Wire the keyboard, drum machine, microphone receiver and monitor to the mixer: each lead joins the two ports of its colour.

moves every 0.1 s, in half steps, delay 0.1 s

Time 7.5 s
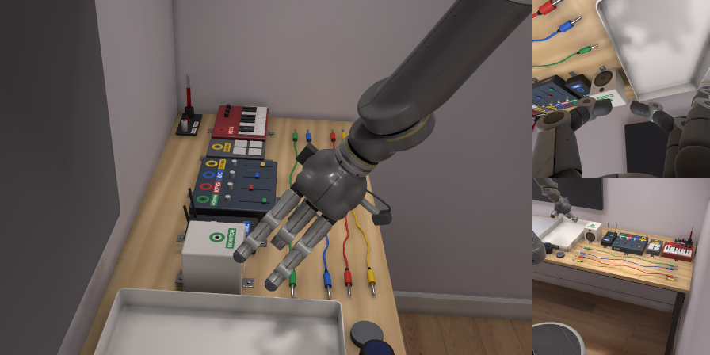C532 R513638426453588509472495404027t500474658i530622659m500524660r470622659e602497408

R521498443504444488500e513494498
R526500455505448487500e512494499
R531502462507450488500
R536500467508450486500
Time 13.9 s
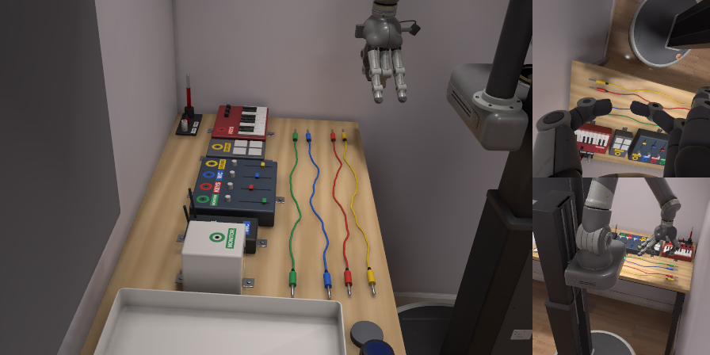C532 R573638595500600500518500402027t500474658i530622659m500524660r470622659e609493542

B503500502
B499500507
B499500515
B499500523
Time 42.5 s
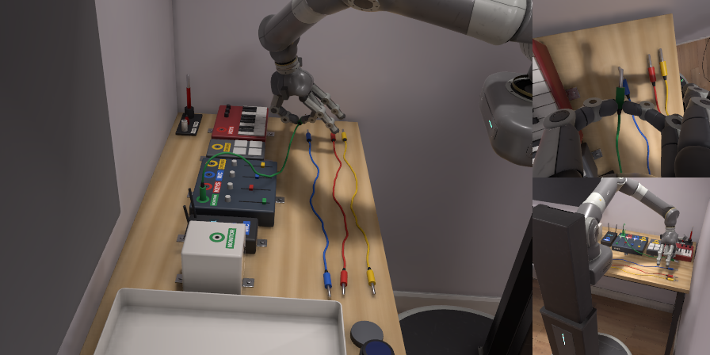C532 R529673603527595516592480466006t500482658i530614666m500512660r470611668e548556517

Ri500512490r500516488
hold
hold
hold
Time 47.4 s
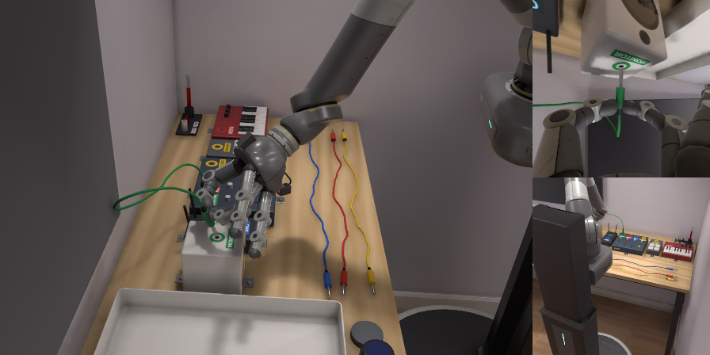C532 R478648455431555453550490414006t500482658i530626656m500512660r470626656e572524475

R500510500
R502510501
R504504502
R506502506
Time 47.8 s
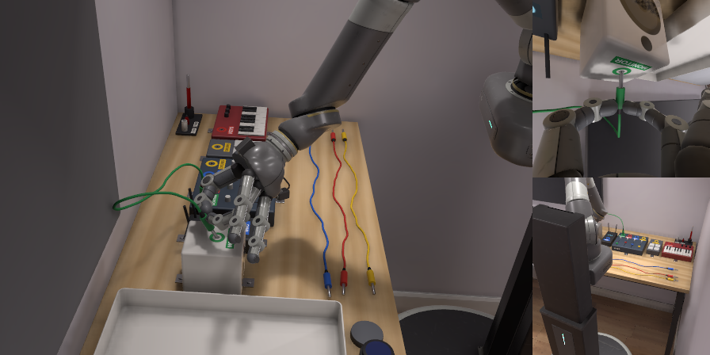C532 R477650455430554453550490414006t500482658i530626656m500512660r470626656e571525475

R508502506502500496500
R511500506506500489500
R512498504512498482500
R512498504519496476500
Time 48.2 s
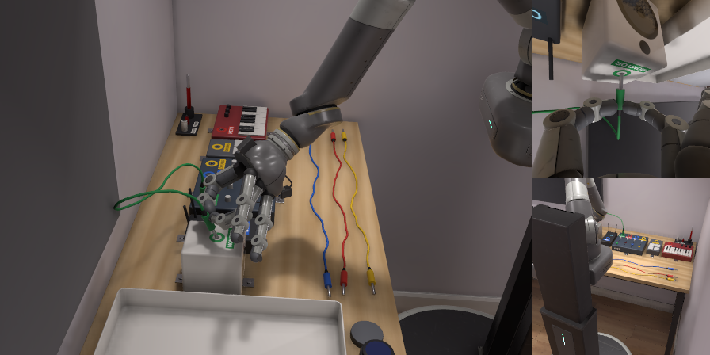C532 R479650456434560455550490414006t500482658i530626656m500512660r470626656e574522476

R510498503520496475500
R511500501519498476500
R509502500518498478500e512484504
R506502501517498482500e509494491
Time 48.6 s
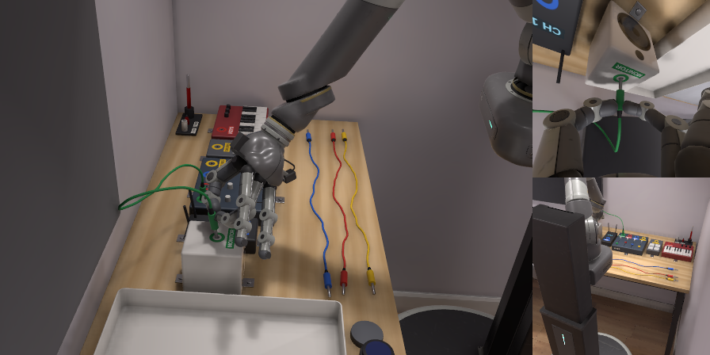C532 R482650457447576463550494414006t500482658i530626656m500512660r470626656e577517478

R504504500516500483500e508500484
R504506500516500483500e509508471
R503512499517500482500
R502516496518500480500e509534437
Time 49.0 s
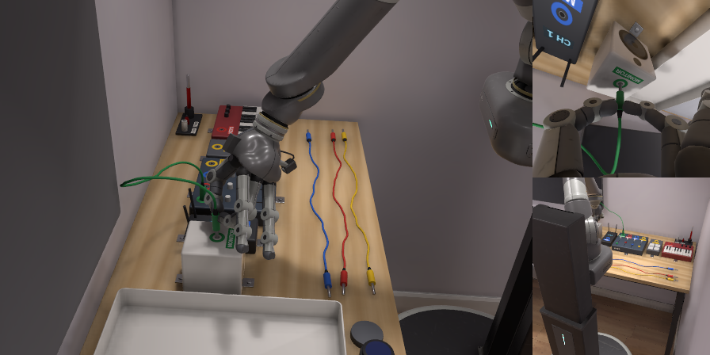C532 R483651457457586473550498414006t500483658i530626656m500512660r470626656e579518472

R501516498513500484500e507534445
R503516499
R502512501
R502506501
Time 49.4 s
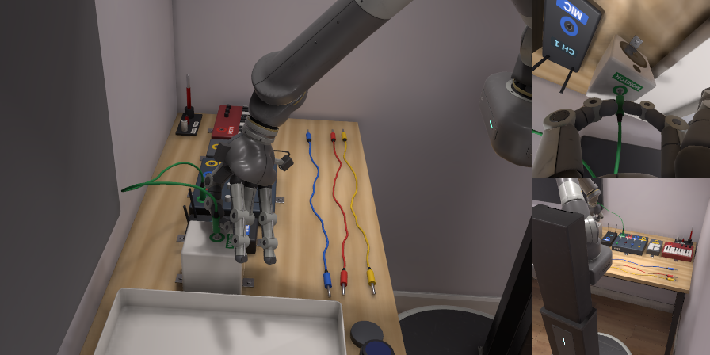C532 R483654457465591480550500413006t500483658i530626656m500512660r470626656e580523465

hold
hold
hold
hold
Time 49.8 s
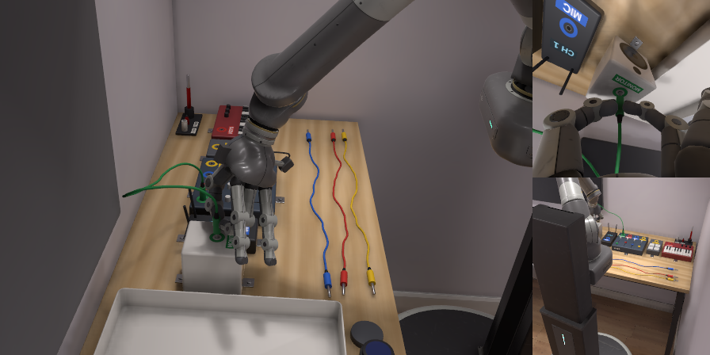C532 R484654457465591479550500413006t500483658i530626656m500512660r470626656e580523465

R500502500
hold
hold
Rt500506496m500491495
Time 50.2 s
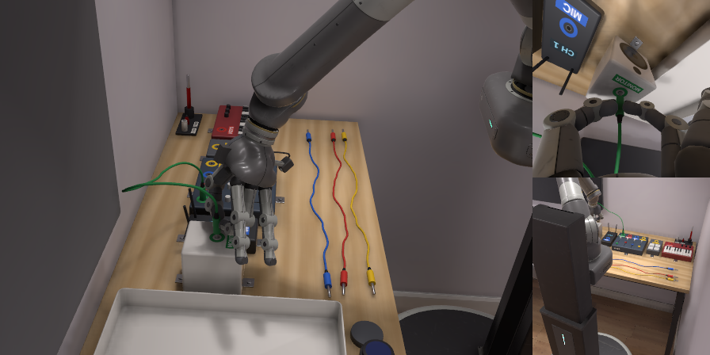C532 R483654457465591479550500413006t500483658i530626656m500512660r470626656e580523465

Rt500501500m500499500
R500500500t500499500m500501500
Rt500497500m500503500
Rt500495500m500504500
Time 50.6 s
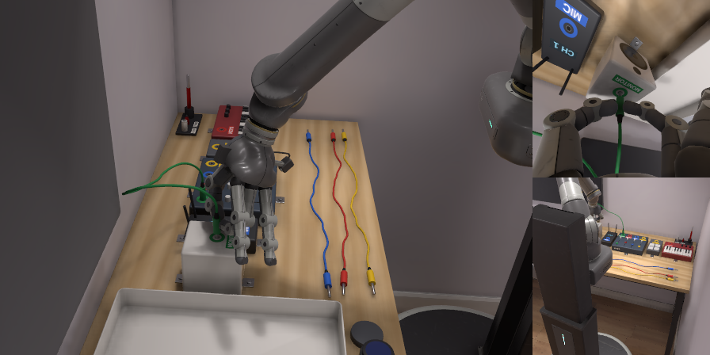C532 R484654457465591479550500413008t500482658i530626656m500513660r470626656e580523465

Rt500493500m500509500
Rt500495500i500499501r500499501
hold
Rt500499500
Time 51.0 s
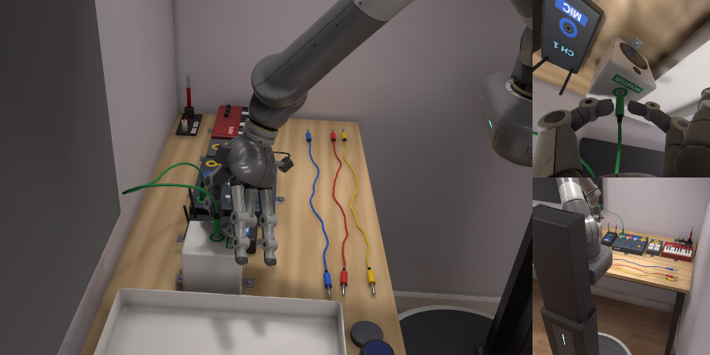C532 R483654457465591479550500413023t500476658i530625656m500522661r470625656e580523465

hold
R500500500502498496500
R498500499501498489500
R495498497500498482500
R490496497502496479500
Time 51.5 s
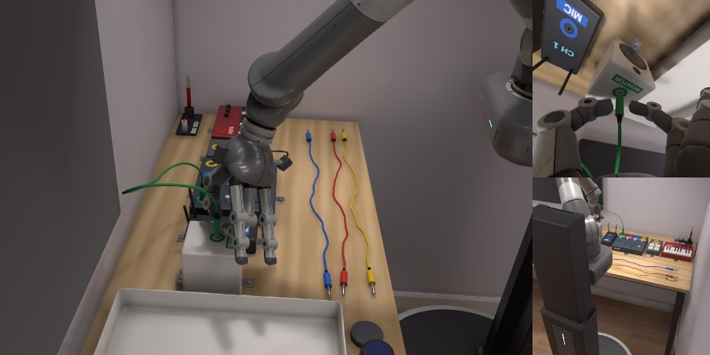C532 R483654456470593480551497414023t500475658i530625657m500522661r470625657e578526463

R490494497503496477500
R492494498502498479500
R494496499501500485500
hold
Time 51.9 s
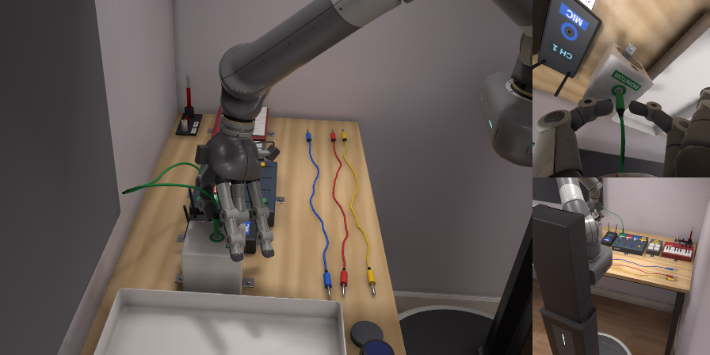C532 R482653456486597481552491415023t500475658i530625657m500522661r470625657e574532463

hold
hold
hold
Rt500506500m500494499
hold
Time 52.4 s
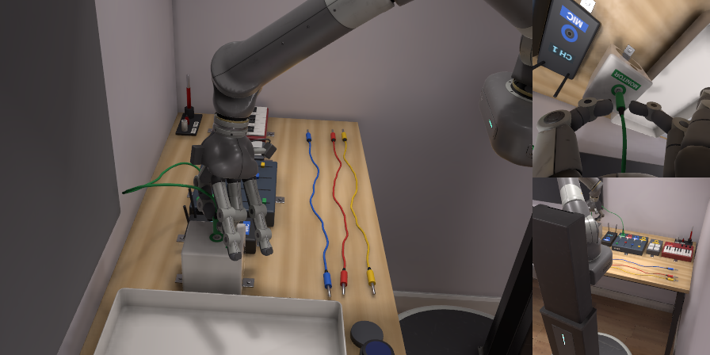C532 R482653456487597481552490415021t500476658i530625657m500521660r470625657e573532463

hold
Rt500504500m500495500
Rm500496500
Rt500501498i500499501m500496498r500499501
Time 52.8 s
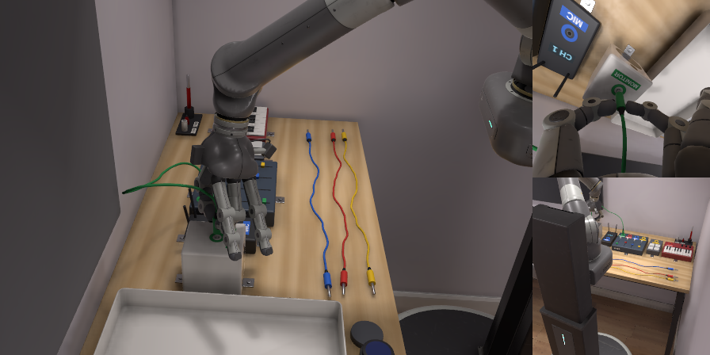C532 R482653456487597481552490415011t500481658i530625657m500516660r470625657e573532463

Rt500509494i500495504m500483490r500496503
Rt500517488i500493506m500472480r500493506
R502500501t500520487i500493506m500470477r500493506
R504504497t500522486i500492506m500469477r500492506
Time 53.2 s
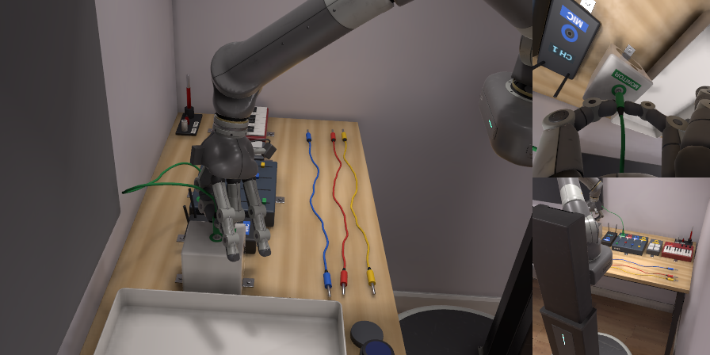C532 R482653456487597481552490415008t500482657i530619662m500513658r470619662e573532463

R505510496i500492506r500492506
R505514496i500492506r500492506
R506518494i500492505r500492505
R507522495i500492505r500492505
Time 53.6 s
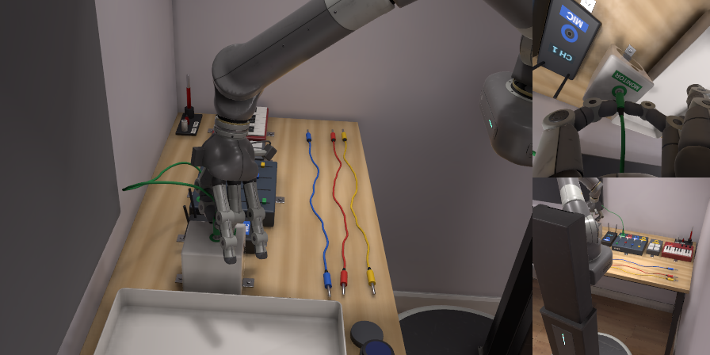C532 R482654456486597482552491415008t500482657i530609669m500513658r470609669e573533463

R507524495i500494504r500493504
R506526494i500494503r500493504
R506528494
R507530495
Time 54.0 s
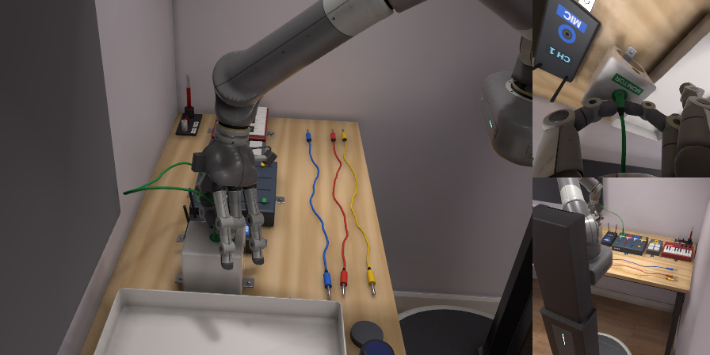C532 R482657456486597482551491415008t500482656i530601674m500514658r470601674e573534463

R507532495t500521487i500496502m500468477r500497501
R507532495
R507526495t500521488i500496502r500497501
R505516496m500468478r500496501
R505510496
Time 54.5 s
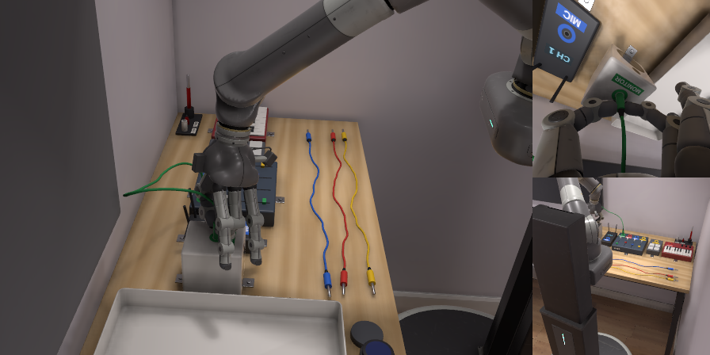C532 R482657456486597482551491415008t500482656i530597676m500514658r470597675e573534463

hold
hold
R504506497t500517490i500499500m500473483
R500500500t500507497m500488495
R500498500t500499500i500501500m500499500
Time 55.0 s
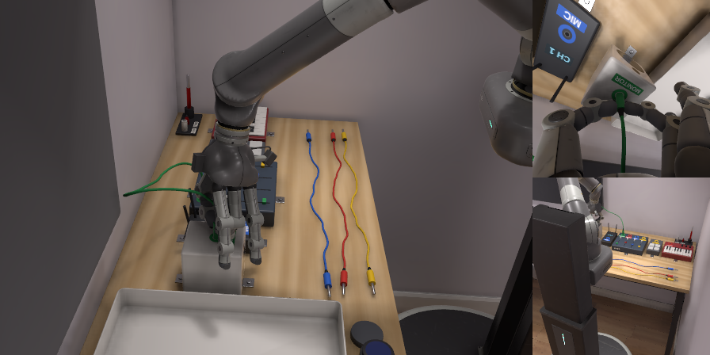C532 R482657456487597482552491415008t500482657i530595676m500513658r470594676e573534463

Rt500498500i500501500m500501500
R500500500498500499500t500497499m500503499
Rt500496499m500504499
Rt500492501i500513493m500509500r500513494
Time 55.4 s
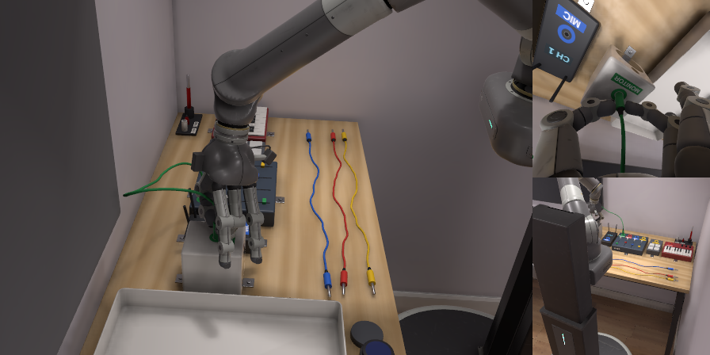C532 R482656456487597481552490415013t500479657i530596676m500516659r470594676e572534463

Rt500494501i500520488m500508501r500520489
Rt500497501i500520487
R502498501i500513490m500502501r500515490
R508486506i500510492r500511492
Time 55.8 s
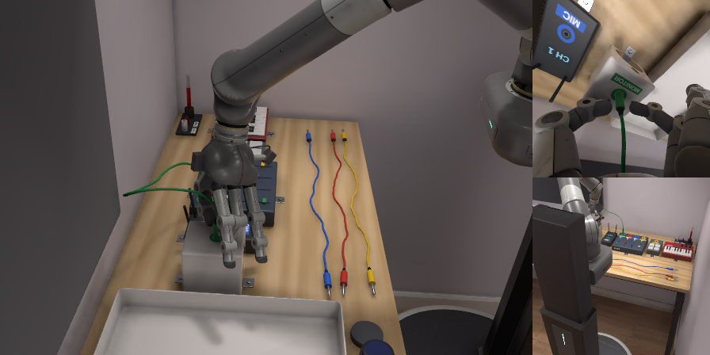C532 R482656456487597481552490415027t500473657i530616664m500524659r470612666e572533463

R518470512i500507494r500510493
R532454517r500506495
R542444523
R551438532501498498500i500501499
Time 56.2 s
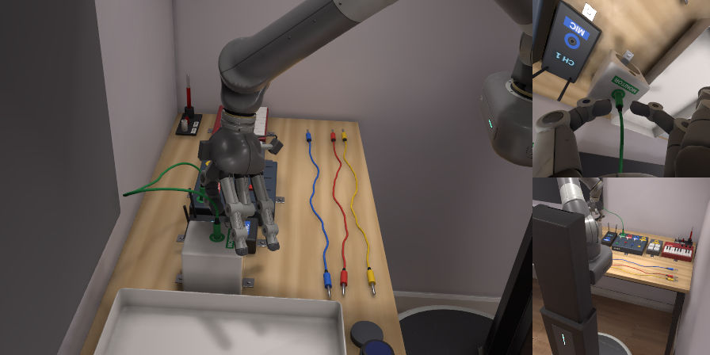C532 R487649459487597481552490415027t500473658i530624658m500524660r470623658e579524465

R559440543501496498500
R567456554501492498500
R570474564502488496500
R569488571503486495500
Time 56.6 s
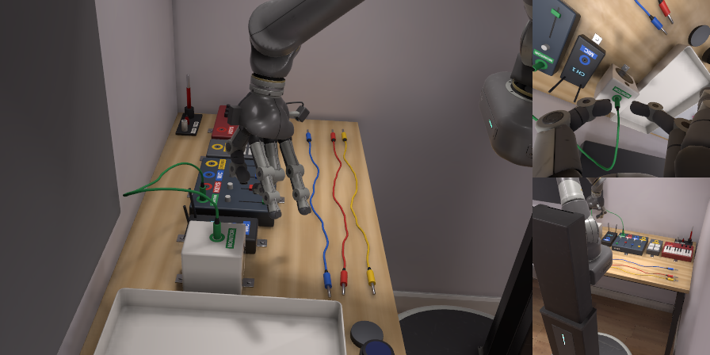C532 R501637469488597480556490417027t500473658i530624657m500524660r470624657e589510471

R566494576505484496500
R560502582504482497500
R550508588504480497500
R537516592505480496500
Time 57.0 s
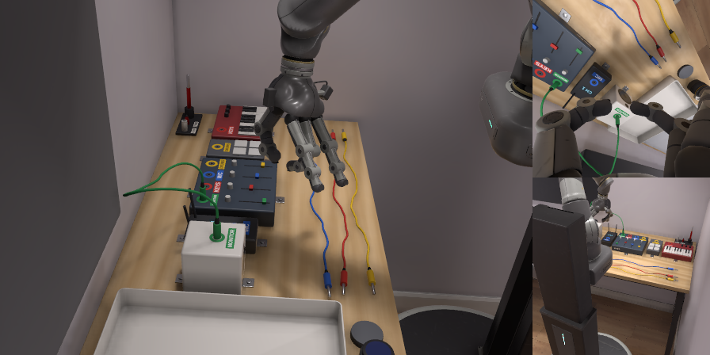C532 R515637486492598481566491425027t500473658i530624657m500524660r470624657e592504479

R527520594505480496500
R522524595505480496500
R519526596505480496500
R516526597504480497500
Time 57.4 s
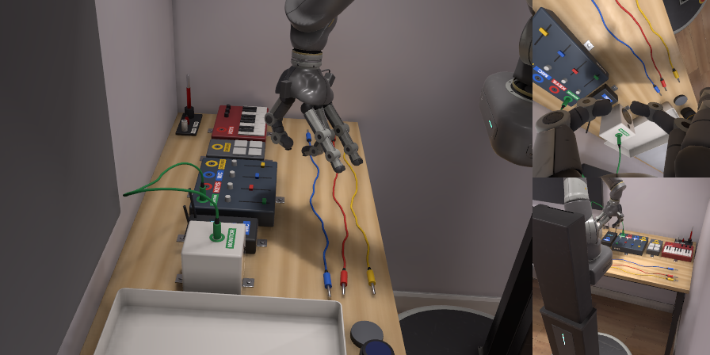C532 R521641508497599484577491436027t500473658i530624657m500524660r470624657e585506487

R515526594505480498500
R517524595505480498500
R518524594505480498500
R517526595504480500500
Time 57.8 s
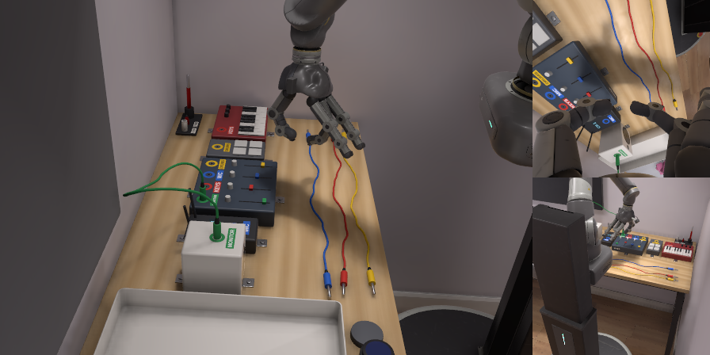C532 R525647529501599486586492449027t500473658i530624657m500524660r470624657e577510495

R517526595504480500500
R517524595505480498500
R516526593505480498500
R515526594506480501500
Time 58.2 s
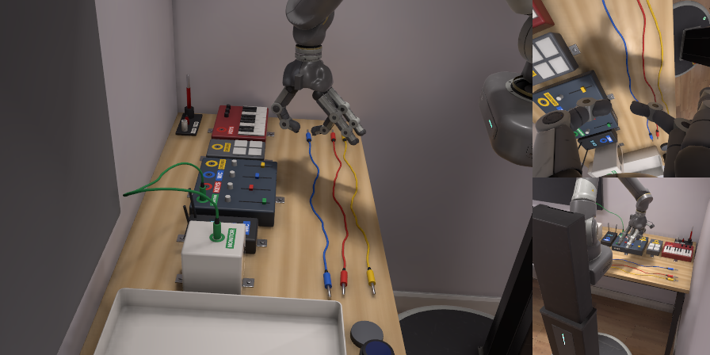C532 R528653551504599490593492464027t500473658i530624657m500524660r470624657e570516506

R515526594506480501500
R514526596504480500500
R514528596504482500500
R513528595506482501500
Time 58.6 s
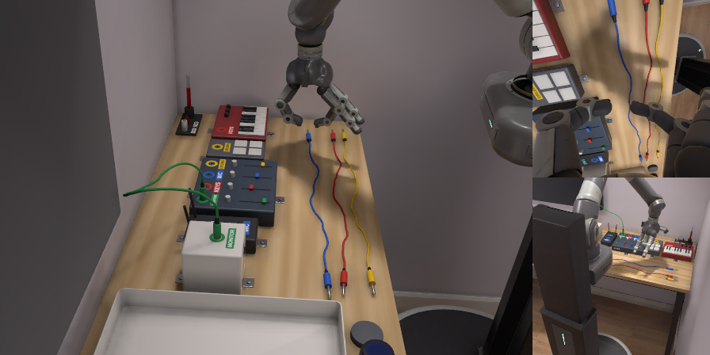C532 R532659572506600494598493479027t500473658i530624657m500524660r470624657e564522518

R512528592506482501500
R513530591505482503500
R510534587504484502500
R507542572504488502500
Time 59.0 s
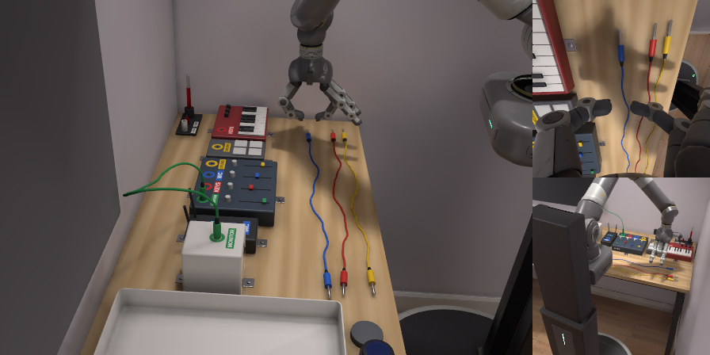C532 R534666593505600498600494493027t500473658i530624657m500524660r470624657e561531531

R506548553504490502500
R504544531504494502500
R503536515
R502520505
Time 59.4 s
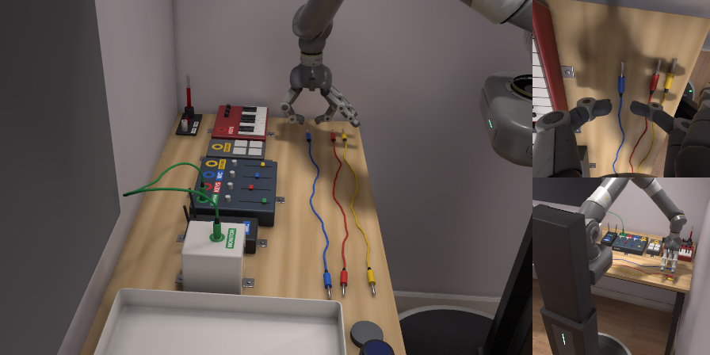C532 R535676604505600499600495500027t500473658i530624657m500524660r470624657e558539538

R499506502
hold
hold
R500518500501496498500
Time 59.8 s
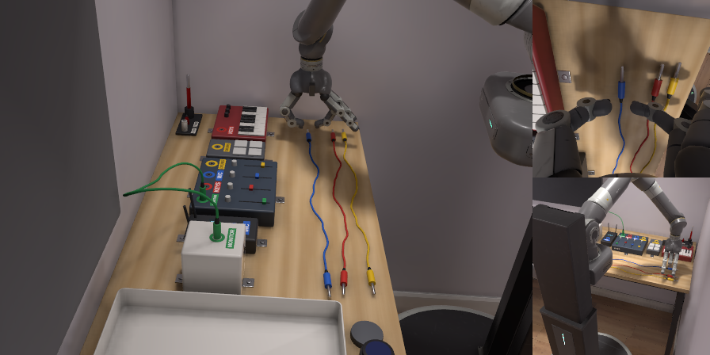C532 R535677604505600500600495499027t500473658i530624657m500524660r470624657e558539539

R502538501501494498500
R502542501
R502534501
R502526501
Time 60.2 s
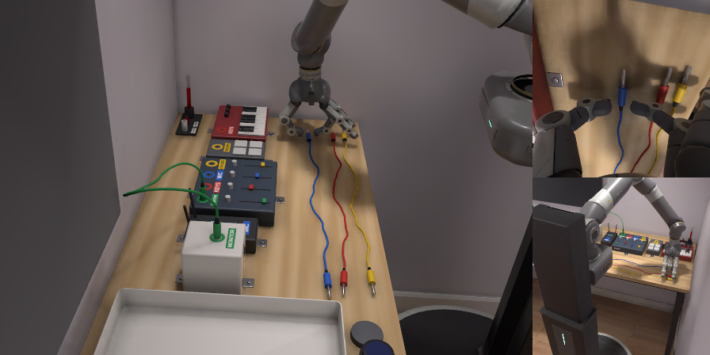C532 R536686605506600500600494502027t500473658i530624657m500524660r470624657e556545540

R502522501
R500512500
hold
Rt500500501
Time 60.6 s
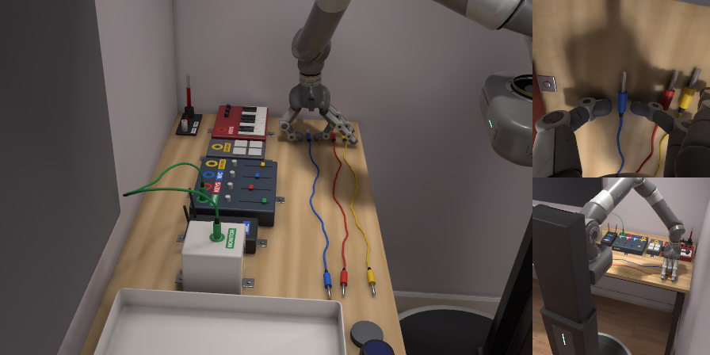C532 R536688605505600501600495502027t500474657i530624657m500524660r470624657e556547541

hold
Rt500503501m500496500
Rt500504501m500495500
Rm500495500
Rt500503500m500495500
Rt500503500m500495500
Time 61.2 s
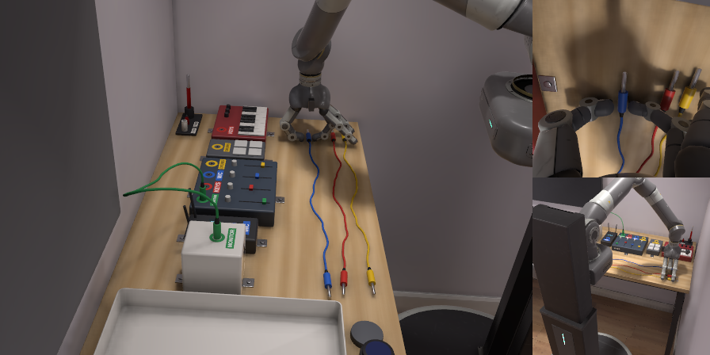C532 R536688605505600501600495502017t500478657i530624657m500519660r470624657e556547541

Rm500495500
Rt500503501m500495500
Rt500503501m500495500
Rt500500501m500501500
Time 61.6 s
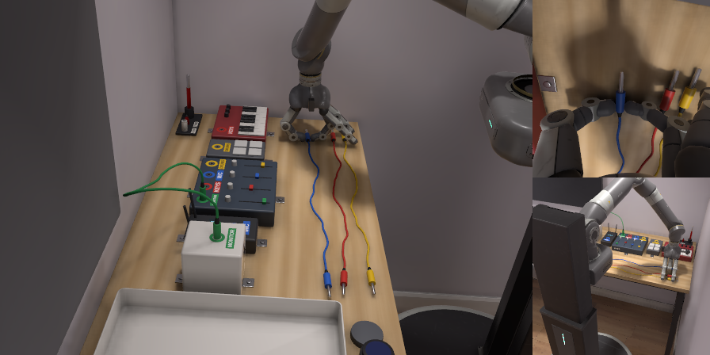C532 R536688605505600501600495502010t500480657i530624657m500514660r470624657e556547541

Rt500506497i500497503m500488493r500497502
Rt500514491i500493506m500475483r500493506
Rt500520486i500493506m500468475r500492506
Rt500520487i500492506m500470477r500492506
